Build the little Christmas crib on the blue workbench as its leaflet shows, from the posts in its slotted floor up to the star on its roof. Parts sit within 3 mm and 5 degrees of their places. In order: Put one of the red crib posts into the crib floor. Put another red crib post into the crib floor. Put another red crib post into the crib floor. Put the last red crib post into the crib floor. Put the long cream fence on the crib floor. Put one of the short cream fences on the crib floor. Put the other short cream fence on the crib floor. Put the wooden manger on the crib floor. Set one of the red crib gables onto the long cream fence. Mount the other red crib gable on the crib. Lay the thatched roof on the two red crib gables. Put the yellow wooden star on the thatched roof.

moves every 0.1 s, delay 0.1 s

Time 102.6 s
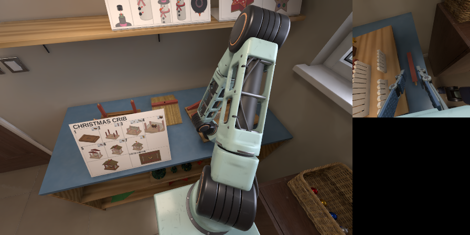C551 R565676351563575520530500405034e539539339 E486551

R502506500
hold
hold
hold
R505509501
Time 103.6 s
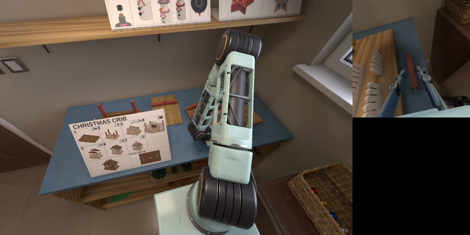C551 R570686352567571521530500405034e540550346 E486551

R502505501
hold
hold
hold
hold
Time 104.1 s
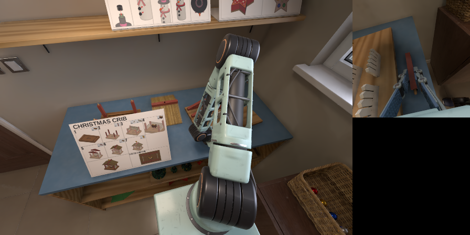C551 R570688353567571521530500405017e540552346 E486551

R500498500
R496492500499501501500
R489485500497502504500
R480479501495503507500
R472476502493504510500e500461474
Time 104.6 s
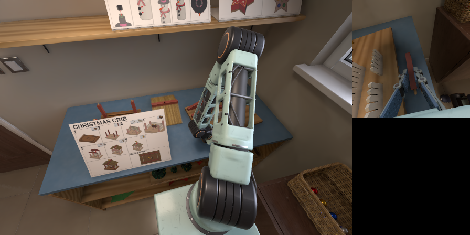C551 R566682353564575517528498404017e539543341 E486551

R460474504491505515500e503459469
R449473507489506519500e507463468
R441476510487507522500e516476474
R437480513486507525500e525492484
R436484516486506527500e531506495
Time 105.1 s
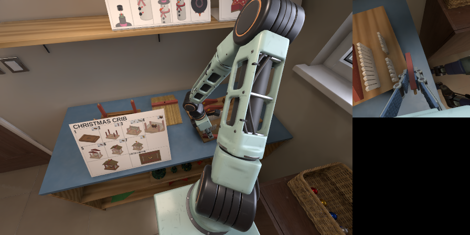C551 R539668357535594493520486403017e545527328 E486551

R437487518487506527500e533518505
R437490523489505526500e531528513
R440492527491503526500
R440493530493502526500
R441494530494502525500
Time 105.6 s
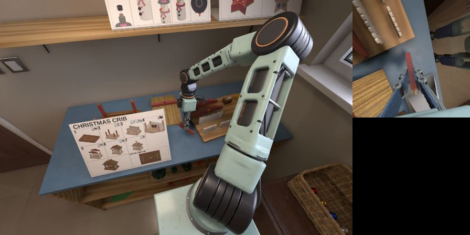C551 R505663369488596474522477405017e559542334 E486551

R440495529496502524500
R438495527497502524500
R438495520500503521500
R438496514502504519500
R435496507504505518500e499526510
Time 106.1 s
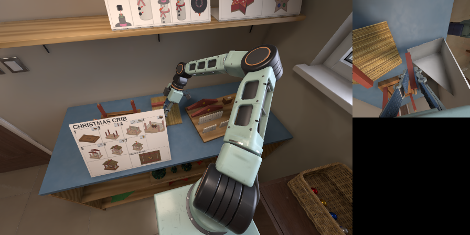C551 R473660382452583471527483405017e560562344 E486551

R435497501505506516500e498522508
R439501496506506513500
R447506493506506510500
R459508491505506508500
R474509492504504505500
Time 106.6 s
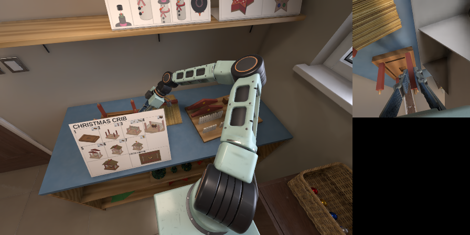C551 R443661380432572485519497402017e556569348 E486551

R486506495
R494503498501501501500
hold
hold
hold
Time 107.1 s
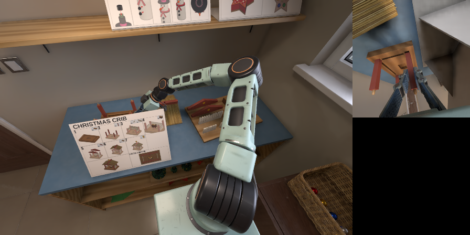C551 R439662379430571488517500402017e555570349 E486551

hold
R500501500
R499503501
R498504501500501500500
R499504501
R500504500
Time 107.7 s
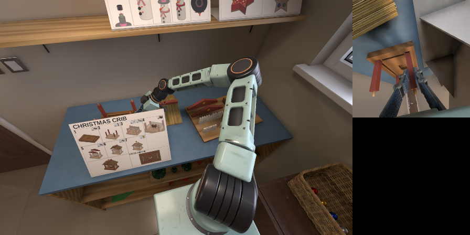C551 R439664379430571488517500401017e554571349 E486551

R500504500
R499505500
R500505500
R500505500
R500505500
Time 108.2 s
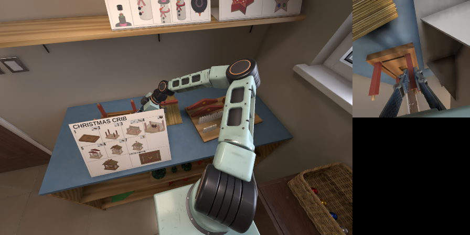C551 R439666379430571488517500401017e554573350 E486551

R500505500
R500504500
R500503500
R500503500
hold
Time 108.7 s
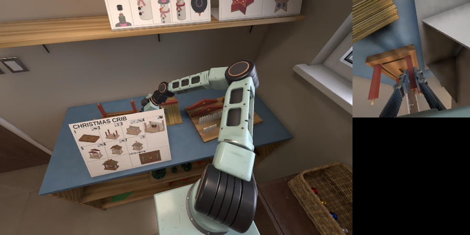C551 R438668379430571488517500401017e554574350 E486551

hold
R500500500
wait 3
R500500500500500500514
hold
hold
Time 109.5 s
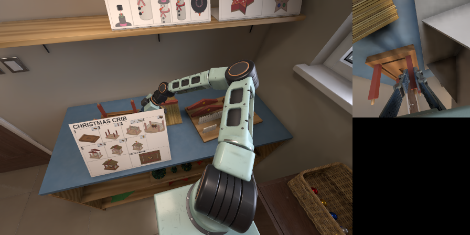C551 R439668379430571488517500401023e554574350 E486551

hold
R504496501
R514486502
R527480503501499499493
R543484506501498497500
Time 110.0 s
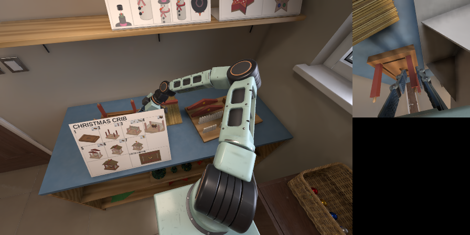C551 R443664380430571488517500401031e559570347 E486551

R555491508501497495500
R562496509501497493500
R565499508501496493500
R567500509502496493500
R567500509502496492500
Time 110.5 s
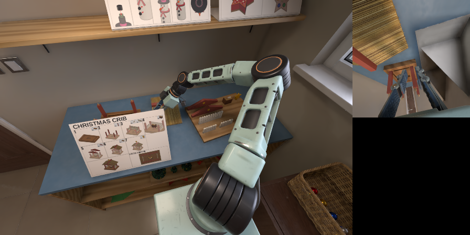C551 R474661384439578487522501402024e574563337 E486551

R566500508501496492500
R565500509501497492500
R566500509502497493500e516496485
R566500509502496493500e515498486
R566500509502496492500e512499488
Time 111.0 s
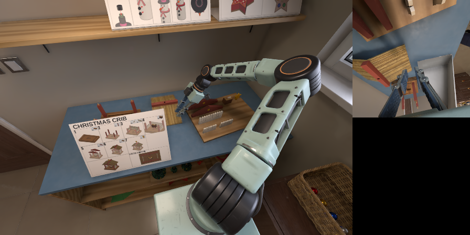C551 R510660389450586487528502404024e583560328 E486551

R564500510501496492500
R566500509501496492500
R564500509502497493500
R560500508502497493500
R551502507502497494500
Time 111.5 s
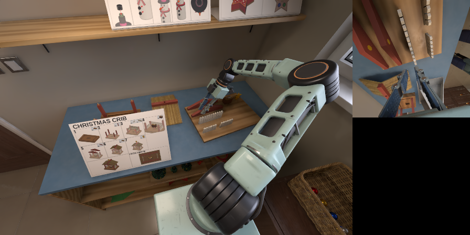C551 R545660394463592487534501406024e588560323 E486551

R532509505501498495500
R517512502
hold
hold
hold
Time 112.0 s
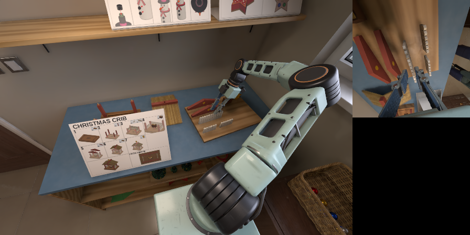C551 R558663395468594487537500407024e589562324 E486551

hold
R498510500
R496520499499500499500
R496522498
R496519498499500499500e501512505
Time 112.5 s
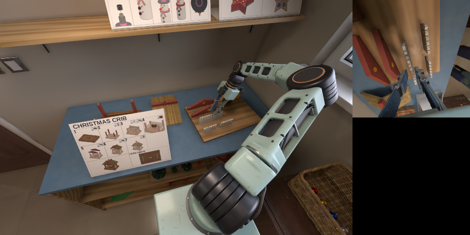C551 R556668395469594486537499407024e588565326 E486551

R497515498
R498511499500499500476
R499506500
R500501500500500500500
R500500500
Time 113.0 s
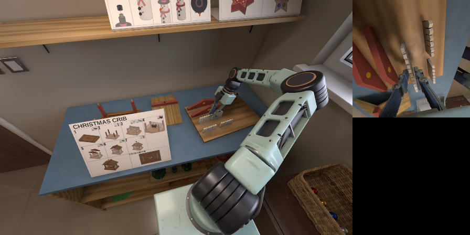C551 R555675394469594485538498407011e588569327 E486551

hold
hold
R500498500
R499491500
R496483499501500500500
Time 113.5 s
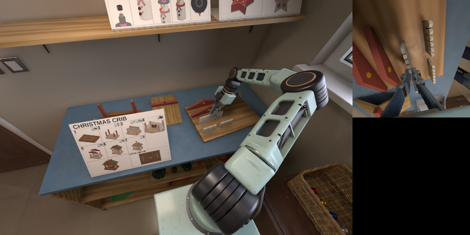C551 R555673394469594486537498407007e588568326 E486551

R487483499501501500500
R475486498501502501500
R460488498501503500500
R448488497500504499500
R440489496499504499500
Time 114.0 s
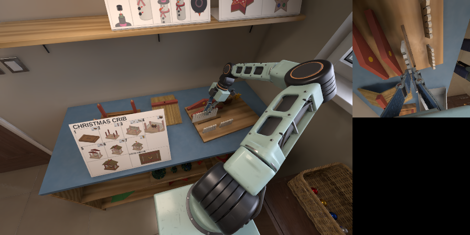C551 R539666393469595489533499406007e583558327 E486551

R437491496499505499500e476485513
R436493497500505499500e474487514
R436494497500504499500e470489516
R435496499500503500500
R436497501
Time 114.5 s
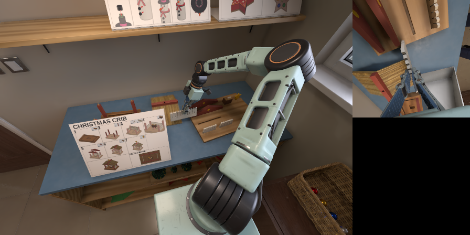C551 R504662391471595490526498403007e567551335 E486551

R435498502501501501500
R435498502
R434498502501501501500
R434499502501501501500e460506516
R435499503501501501500e459509514
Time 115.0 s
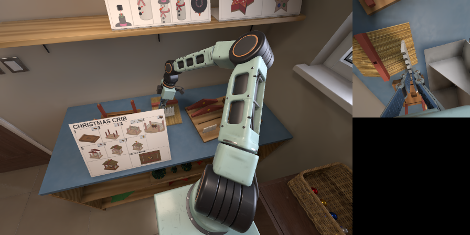C551 R468661392470595491524499403007e545552345 E486551

R436499503501501501500e457509512
R435500502501501502500e455511510
R434502501501501502500e453513508
R435503500501502501500e452516506
R436504500501502501500
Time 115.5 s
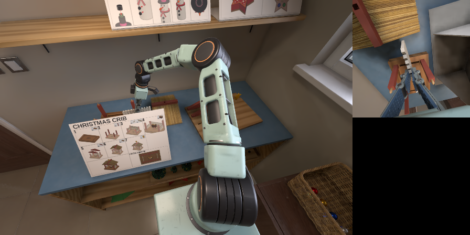C551 R433662393469595492522499402007e519559351 E486551

R441507505500503502500
R448510512500504502500
R461509517
R473506519501502501500
R485503520
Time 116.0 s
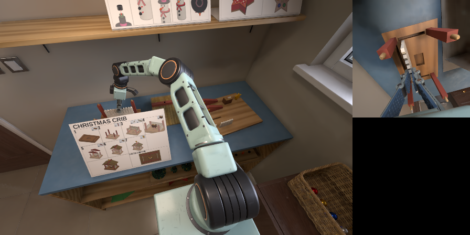C551 R408666399467594493518499402007e496575350 E486551

R493502517
R498501511
R499501505
hold
hold
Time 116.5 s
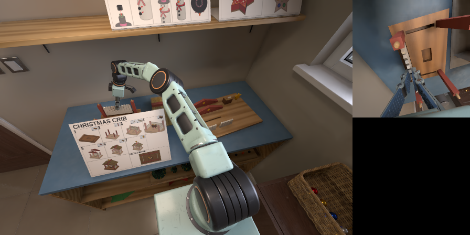C551 R406667404467594494517500401007e491580349 E486551

hold
hold
R502501500
R502503501
R502504501
R501504500
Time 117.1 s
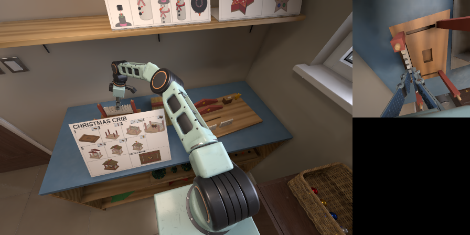C551 R406668404467594494517500401007e491581349 E486551

R500504500
R500504500
R500504500
R500505500
R500506500
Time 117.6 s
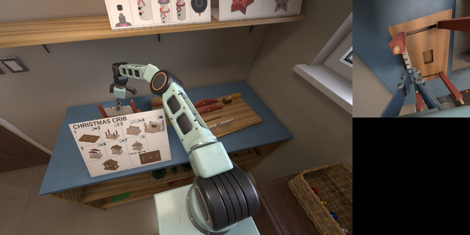C551 R406670404467594494517500401007e491582349 E486551

R500505500
R500504500
R500503500
R500503500
R500502500
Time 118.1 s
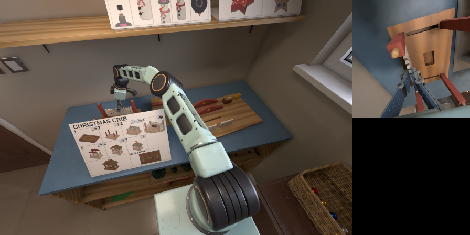C551 R406673404467594494517500401007e490583349 E486551

hold
hold
R500500500500500500514
hold
hold
hold
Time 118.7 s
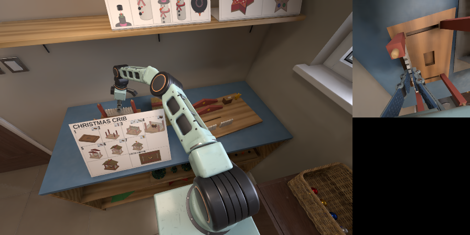C551 R406673404467594494517500401018e490584349 E486551

hold
hold
R503493501
R507480501
R511472498501500499503
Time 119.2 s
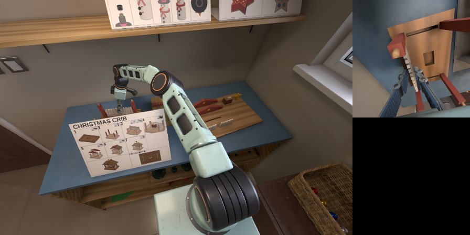C551 R408669404467594494517500401021e492580349 E486551

R513474492501499499500
R519479483502497498500
R528479474504495497500e536455498
R542481473505494496500
R555487481504494496500
